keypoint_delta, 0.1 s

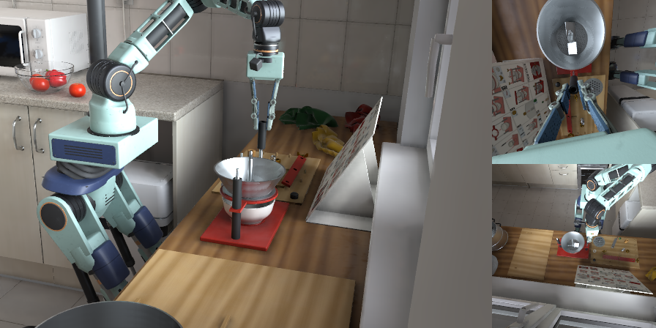R 59 415 1468, 0 100 0, -100 0 7, 21. Base. Camera 663, 1 34 94, 100 -3 0

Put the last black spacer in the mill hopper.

R500534500491500501509500499 B500500500
